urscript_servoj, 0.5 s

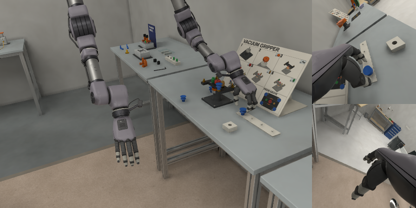R joints 43 -5 10 164 17 -164, 615 -96 43, 0 0 -100, 100 0 0, 96, tips 15 -12 123, 26 105 124, 5 106 125, -16 106 122, -40 102 103. L joints 2 17 68 4 -35 22, 463 451 52, 0 0 -100, -94 -34 0, 55, tips 15 -12 124, 24 -82 125, 5 -82 125, -11 -40 66, -27 -38 59. Torso joints 715. Base. Camera 1408 -143 640, -87 17 -46, 23 97 -8
servoj([0.7529, -0.0798, 0.1735, 2.8601, 0.2923, -2.8629]) # right
rq_move(0) # right
set_thumb([0.015, -0.012, 0.123]) # right
set_index([0.026, 0.105, 0.124]) # right
set_middle([0.005, 0.106, 0.125]) # right
set_ring([-0.016, 0.106, 0.122]) # right
set_little([-0.040, 0.102, 0.103]) # right
servoj([0.0356, 0.3022, 1.1852, 0.0784, -0.6177, 0.3838]) # left
rq_move(110) # left
set_thumb([0.015, -0.012, 0.124]) # left
set_index([0.024, -0.082, 0.125]) # left
set_middle([0.005, -0.082, 0.125]) # left
set_ring([-0.011, -0.040, 0.066]) # left
set_little([-0.027, -0.038, 0.059]) # left
set_torso([0.715])
set_base([0.000, 0.000, 0.0000])

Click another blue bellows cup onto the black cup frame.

servoj([0.0643, 0.2882, 1.0908, 0.0722, -0.5514, 0.3717]) # left
rq_move(202) # left
set_thumb([0.015, -0.030, 0.124]) # left
set_index([0.022, -0.066, 0.125]) # left
set_middle([0.005, -0.063, 0.125]) # left
set_ring([-0.012, -0.040, 0.065]) # left
